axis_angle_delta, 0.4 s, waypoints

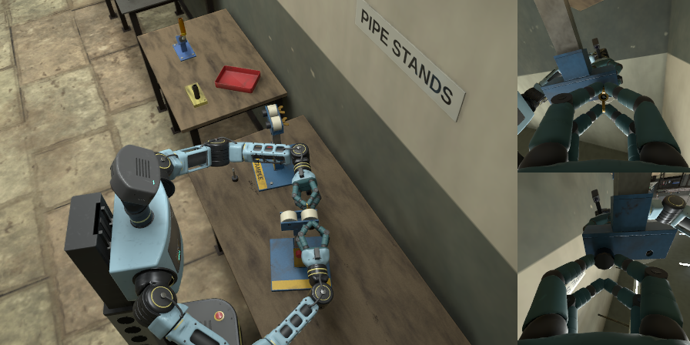R 542 -4 1075, 8 98 17, -100 7 6, 22, tips 19 -18 130, 19 20 131, -19 5 126, -19 -5 126. L 548 86 1059, -7 -100 0, 97 -7 22, 0, tips 18 6 130, 19 -7 130, -19 -7 130, -19 7 130. Base. Camera 375 -831 2375, 2 64 -77, 99 -13 -8

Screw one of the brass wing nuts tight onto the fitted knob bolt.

right position: 1.3 -0.1 -0.8; rotation: 0.07 1.00 0.00 55.1; gripper: 0.7; thumb: 0.0 2.9 -1.5; index: 0.0 -4.3 -2.9; middle: 0.0 -2.5 -1.8; ring: 0.0 2.5 -1.9
left position: 0.0 -0.1 0.0; rotation: -0.07 -1.00 0.01 50.1; thumb: 0.0 -2.3 -1.4; index: 0.0 3.9 -3.3; middle: 0.0 3.9 -3.3; ring: 0.0 -3.9 -3.5
base: 0.0 0.0 0.0
